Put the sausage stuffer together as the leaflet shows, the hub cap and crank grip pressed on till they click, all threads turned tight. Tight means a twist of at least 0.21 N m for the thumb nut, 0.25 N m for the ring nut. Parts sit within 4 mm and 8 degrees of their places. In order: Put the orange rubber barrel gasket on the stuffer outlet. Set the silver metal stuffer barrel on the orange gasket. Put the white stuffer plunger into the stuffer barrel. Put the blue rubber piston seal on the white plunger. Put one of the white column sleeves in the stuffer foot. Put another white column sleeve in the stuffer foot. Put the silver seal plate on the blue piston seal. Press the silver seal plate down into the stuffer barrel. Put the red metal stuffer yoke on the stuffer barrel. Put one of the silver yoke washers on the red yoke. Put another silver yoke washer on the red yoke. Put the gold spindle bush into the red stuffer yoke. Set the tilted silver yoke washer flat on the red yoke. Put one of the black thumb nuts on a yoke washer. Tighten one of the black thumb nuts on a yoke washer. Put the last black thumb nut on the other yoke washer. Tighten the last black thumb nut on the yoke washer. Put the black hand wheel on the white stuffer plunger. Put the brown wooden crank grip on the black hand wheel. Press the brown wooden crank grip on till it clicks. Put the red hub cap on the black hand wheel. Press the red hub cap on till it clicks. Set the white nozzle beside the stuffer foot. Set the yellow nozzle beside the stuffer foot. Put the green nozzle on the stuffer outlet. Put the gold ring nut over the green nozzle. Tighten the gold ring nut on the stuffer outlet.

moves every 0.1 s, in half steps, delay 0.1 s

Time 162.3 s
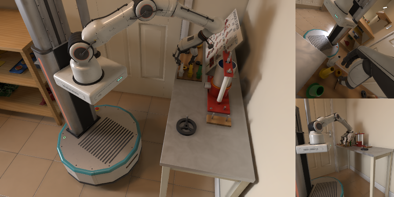C546 R560700521502599510402500518046t521533676i534600678m509600678r486557594l469555584e498601491

R498532499
R497518500
hold
hold
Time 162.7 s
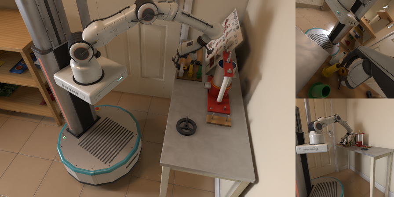C546 R560706521502599510402500518046t521533676i534600678m509600678r486557594l469555584e499603492

Rt500503500i500498500m500497500
Rt500505500i500495500m500495500
Rt500505500m500495500
Rt500504500i500495500m500495500
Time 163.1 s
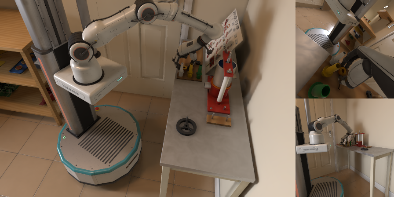C546 R560706521502599510402500518039t521537676i534596678m509596678r486557594l469555584e499603491

Rt500504500i500495500m500495500
Rt500504500i500495500m500495500
Rt500504500i500495500m500495500
Rt500499500i499500500m500495500
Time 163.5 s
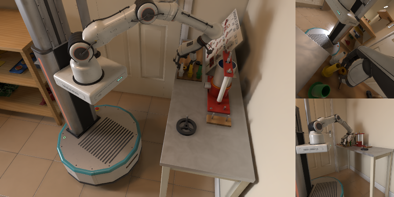C546 R560706521502599510402500518029t521540677i534591678m509590678r486557594l469555584e499603491

Rm500495500
Rt501505499i499497499m500499499
Rt501513497i500493498m500498498r500500497l501501498
Rr500500496l502501496
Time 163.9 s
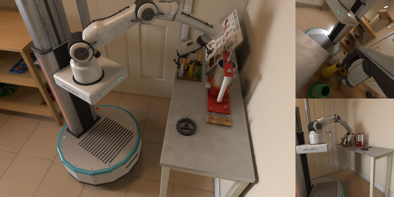C546 R560706521502599510402500518028t521540677i533590678m509587678r486557594l469555584e499603491

Rt501512497i499493498m500496498r500500496
Rt502512497i498492498r500500496l501501496
R498496499r500500496l500501496
R498486499r500501496
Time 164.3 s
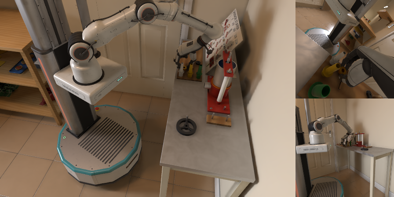C546 R560706521502599510402500518026t520542676i534590678m509587677r486557588l470557579e499603491

R497474500r500501496l500501497
R497468500
R497470500r499501496l500501497
R497482500t503514497i499491498m500495499l500501497
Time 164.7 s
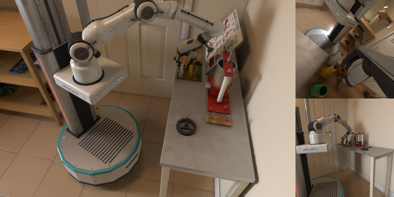C546 R560701521503599511402501518026t521542676i534590678m509587677r486558584l470558575e498600491

R498492499t503515496i499490497m500494498r500501497
Rt503517496i498489497r500502498l500501499
hold
R497492500r499502499
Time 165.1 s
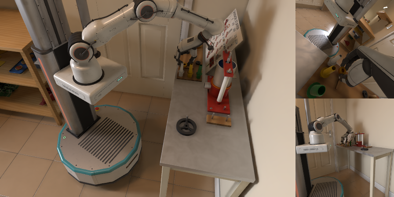C546 R560700521502599510402500518025t521542676i534590678m509586677r486560580l469559573e498600491

R496462499
R497428498501498498500
R495404493505488491500
R490398490511474483500
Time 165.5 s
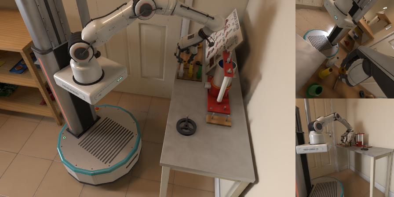C546 R560690521504599512401502516025t521542676i534590678m509586677r485561580l469559572e494592490

R487406487513464477500
R488420483514458476500
R489434481513454474500
R492448478511454476500
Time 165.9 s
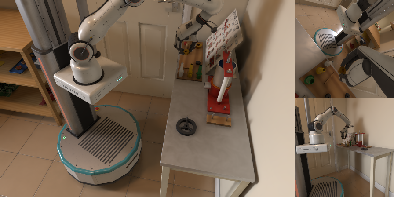C546 R559670518516595525402519490025t521542676i534590678m509586677r485561580l469559572e481576487

R492458478510454475500
R492462478509454476500
R493464477506452477500
R494468475505452478500
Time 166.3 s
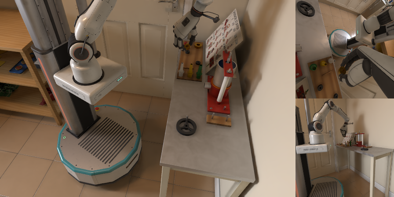C546 R558661515523589540418539459025t521542676i534590678m509586677r485561580l469559572e469565484

R494472475502452478500
R497470475499450479500
R497470475498452480500
R500474474498452480500
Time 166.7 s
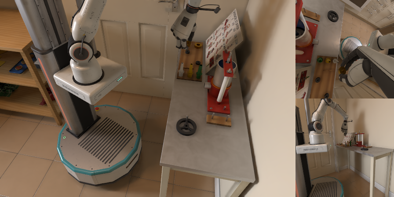C546 R558655510520584550446552434025t521542676i534590678m509586677r485561580l469559572e459560481

R501474473496450482500
R504472472494450482500
R507474472492452481500
R509474472491452483500
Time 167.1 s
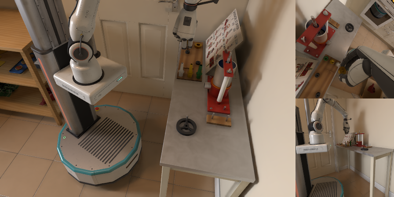C546 R558650504512584554482555418025t521542676i534590678m509586677r485561580l469559572e451556478

R512474471488452483500
R516472470488450483500
R518474471486452486500
R523474467484452485500
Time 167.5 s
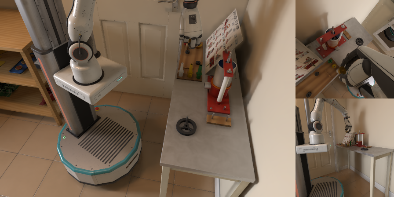C546 R561645498502587549521548415025t521542676i534590678m509586677r485561580l469559572e447555477

R529474467481452485500
R533474465480454487500
R541470461478454485500
R547470460477454487500
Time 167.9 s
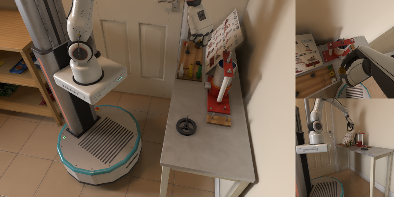C546 R568640490495593536555532423025t521542676i534590678m509586677r485561580l469559572e447555476

R555472459474454487500
R562474457474456487500
R567474454473458489500
R574476451470458489500
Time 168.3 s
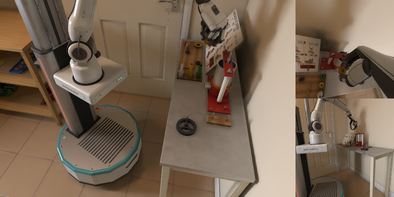C546 R581634479493599515581514443025t521542676i534590678m509586677r485561580l469559572e454557475

R580484451470460489500
R580494451472464491500
R562512460483478492500
R541524474
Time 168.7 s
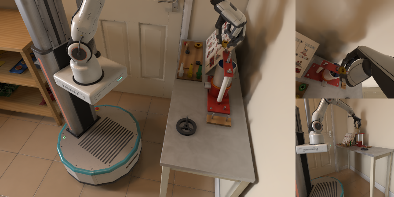C546 R598632468497600492595500468025t521542676i534590678m509586677r485561580l469559572e464562474

R520518488
R505504497
hold
hold
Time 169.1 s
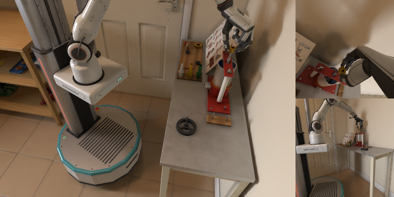C546 R603635465499600491595498469025t521542676i534590678m509586677r485561580l469559572e467563474

hold
R496502502500500497500
R494516501
R496530499
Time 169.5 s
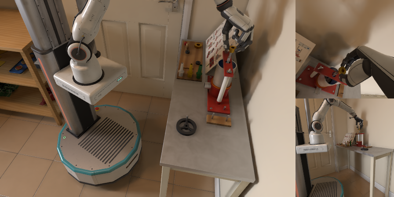C546 R603636466500600491595497469025t521542676i534590678m509586677r485561580l469559572e466563474

R498534499i498488496m499495498
R497530500
R496522499500500500500
R496516499
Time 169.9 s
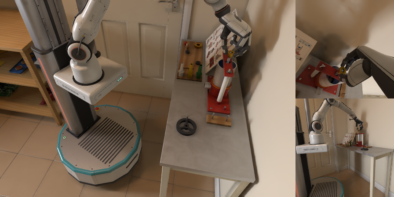C546 R603643466500600491595497469025t521542676i534590678m509586677r485561580l469559572e467564474

hold
R497502500
hold
hold
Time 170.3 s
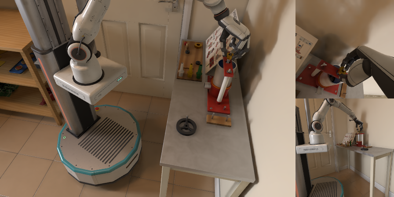C546 R603646466500600491595497469025t521542676i534590678m508586677r485561580l469559572e467564474

R497504498
R497514498
R498520499
R498518499499500502500
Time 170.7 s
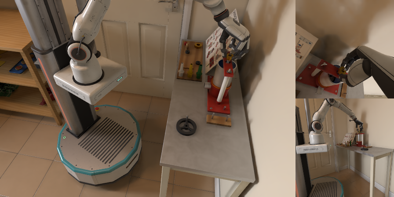C546 R603648466500600491595497469025t521542676i534590678m508586677r485561580l469559572e468564474

R497518498
R496516499
R496508499
hold
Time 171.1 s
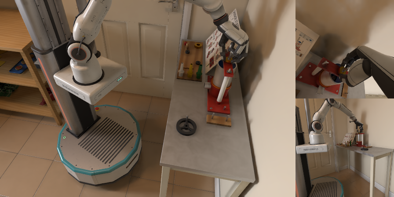C546 R602652465499600491595498469025t521542676i534590678m508586677r485561580l469559572e469565474

hold
Rt503513497i499491498m500497499
Rt501504499i500497499m500499500
Rt500499500i500501500m500501500
R498498499m500501500
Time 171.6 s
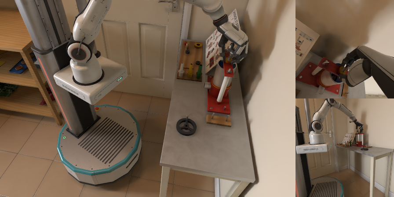C546 R602652465499600491595498469026t521542677i534591678m508587678r485561580l469559572e469565474

Rt500498500i499502500m500502500
Rt500498500i500502500m500503500
Rt500494500i500505500m500508500r500499502l500499502
Ri500505500m500509500r500498506l500500504
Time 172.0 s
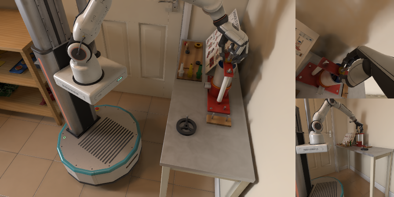C546 R603652465499600491595498469032t521539677i534594678m508590678r485561580l469559573e469565474

Rt500497500r500498505l501497507
Rr500498509l502496506
R497492500l501498506
R497468500r500499506l501499504
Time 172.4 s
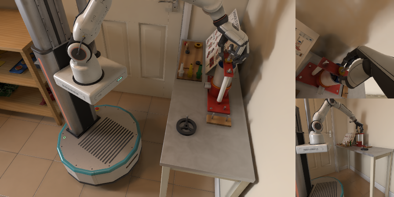C546 R603652465499600491595498469042t521535677i534598678m508598678r486557589l470555580e469565474

R497440500r500500503
R496424499r500500502l501500502
R496426502502502501500
R489440517505506504500
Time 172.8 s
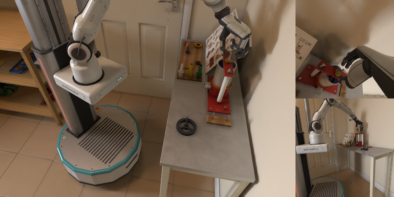C546 R602640465499600491595498468042t521535677i534598678m508598678r486557593l470555584e467564474

R479452540506510505500
R468472566506514505500
R462492587506516505500
R461516594505518507500
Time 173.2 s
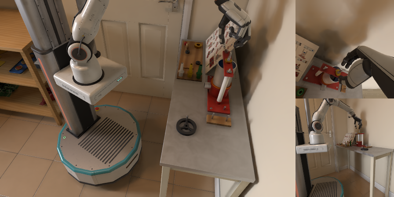C546 R599632474496600496592502462042t521535677i534598678m508598678r486557594l470555585e465562476

R463530596505518507500
R470546593503518505500
R478556587503518505500
R482570580503518502500
